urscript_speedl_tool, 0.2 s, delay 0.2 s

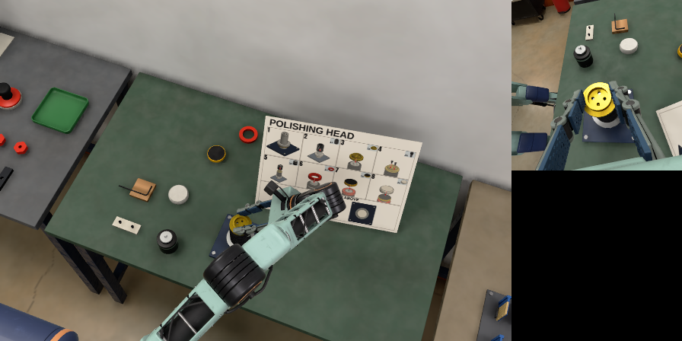R -30 1442 634, -71 69 11, 16 0 99, 42. Base. Camera 1614, 0 88 48, 100 0 0

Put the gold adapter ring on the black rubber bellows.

speedl(in_tool([0.000, 0.001, 0.003, 0.03, -0.01, -0.01]), a=5)
rq_move(194)
set_base([0.000, 0.000, 0.00])
